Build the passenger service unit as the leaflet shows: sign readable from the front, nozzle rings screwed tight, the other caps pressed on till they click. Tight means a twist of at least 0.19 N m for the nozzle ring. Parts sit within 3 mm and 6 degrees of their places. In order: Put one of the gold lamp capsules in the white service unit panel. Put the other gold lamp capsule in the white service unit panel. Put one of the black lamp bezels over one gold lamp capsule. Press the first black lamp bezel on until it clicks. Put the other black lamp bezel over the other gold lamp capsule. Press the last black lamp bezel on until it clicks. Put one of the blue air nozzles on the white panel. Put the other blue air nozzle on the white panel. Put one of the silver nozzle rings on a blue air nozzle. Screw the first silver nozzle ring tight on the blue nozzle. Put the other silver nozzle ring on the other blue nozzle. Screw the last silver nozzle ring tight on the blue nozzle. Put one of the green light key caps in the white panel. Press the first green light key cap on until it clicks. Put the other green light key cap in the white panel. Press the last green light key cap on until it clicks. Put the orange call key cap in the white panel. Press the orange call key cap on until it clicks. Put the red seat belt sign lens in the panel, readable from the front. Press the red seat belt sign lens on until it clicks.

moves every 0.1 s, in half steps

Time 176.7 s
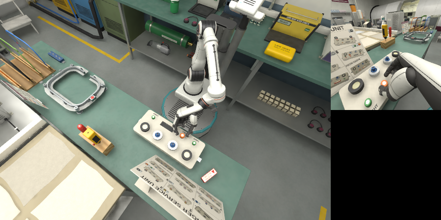C561 R525712333489580441402500518017t522540675i522595677m509562601r486557590l470556581e561644471

R485478499518500496500t500495501i499503501m500500503r500500503l500500502
R476484499521500495500m500500503r500500503l500500503
R470490501520500497500m500500503r500500502l500500502
R472496502517498497500
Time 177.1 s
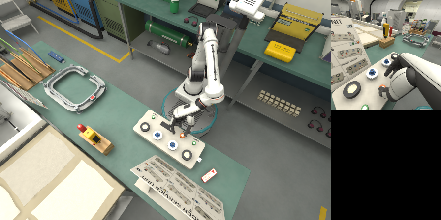C561 R520710334492588453402500518026t522534677i522601678m509562605r486557593l470556584e562644465

R474500502514500498500
R479504503509500500500
R487508503
R495512502500500500500
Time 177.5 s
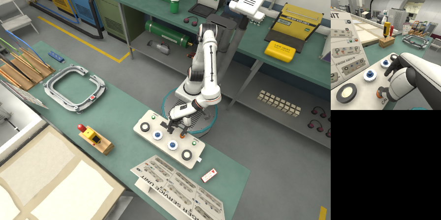C561 R516711334493591459402500518026t522533677i522600678m509562606r486557594l470556585e561644462

R498518504
R500520504
R500528504t498499500
R498534504
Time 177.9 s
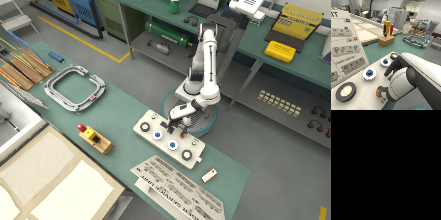C561 R517712335493590457402501517025t525534676i522600678m509562606r486557594l470556585e561644463

Rt496498501
Rt494498501
Rt492497501
Rt491497501
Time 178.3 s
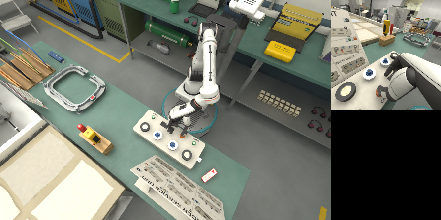C561 R517713335495590456402503517025t526535676i522600678m509562606r486557594l470556585e561644464

R497524496t490491501i500504500
R498506495t489484501i500510500
R500484491506500505500t489475500i500515500
R510454480506492505500t490467499i500517500
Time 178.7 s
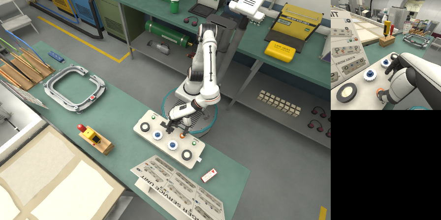C561 R516711334494591458402502517042t518522677i522610678m509562606r486557594l470556585e561644462

R524436467504484505500t499475498i500517500
R540448448506476501500t505487500i500517500
R552472430506472501500t506497501
R557492419506468501500t505502501
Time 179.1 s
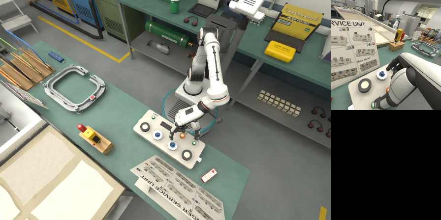C561 R526701321500593463400500498077t520499677i521632678m509562606r486557594l470556585e561645455

R561504419506466501500
R561510419506466501500
R559514420504466500500
R559518420504466500500
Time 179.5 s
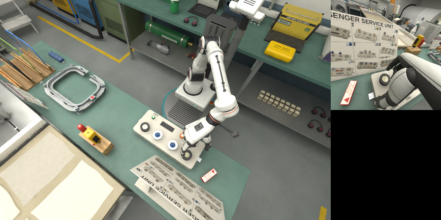C561 R538703305507595470403500476075t522501677i522632678m509562606r486557594l470556585e562647440

R558520422504466500500
R558524422504468502500
R556528425504470502500
R547532439502476501500
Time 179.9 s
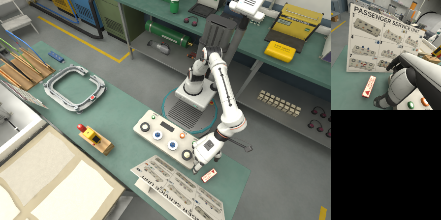C561 R553710286512597479412500452075t522501677i522632678m509562606r486557594l470556585e564653425

R534532455500482500500
R520528474498490499500
R510520489498494499500
R504510497
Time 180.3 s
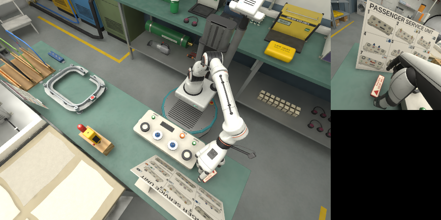C561 R557716281513597481416501446075t522501677i522632678m509562606r486557594l470556585e565657419

hold
hold
hold
hold
R498498504
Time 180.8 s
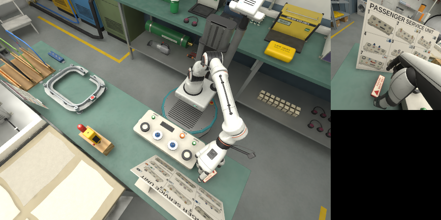C561 R557716281513597480416501445075t522501677i522632678m509562606r486557594l470556585e565657419

R496498503
R496496503
hold
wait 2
R504514502
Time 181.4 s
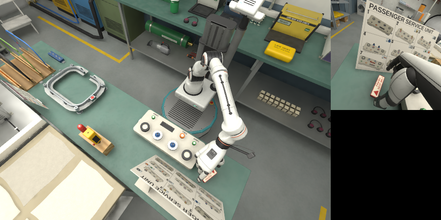C561 R556716281513597480416501446075t522501677i522632678m509562606r486557594l470556585e565656419

R509528500
R510538498500502500500
R508538497
R506532496
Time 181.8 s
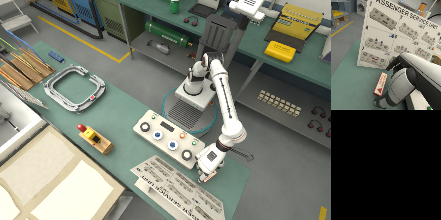C561 R558724280513597480416500446075t522501677i522632678m509562606r486557594l470556585e566657418

R504520500
R502508501
hold
hold
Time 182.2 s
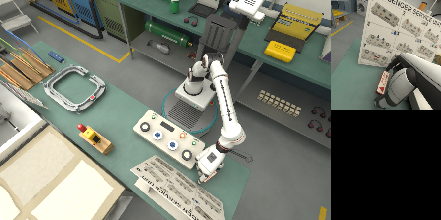C561 R559727280513597480416500446075t522501677i522632678m509562606r486557594l470556585e566658417

hold
Rt500505500i500495500
Rt500511500i500490500
Rt500512500i500489500
Rt500511500i500489500
Rt500502500i500498500m500500499
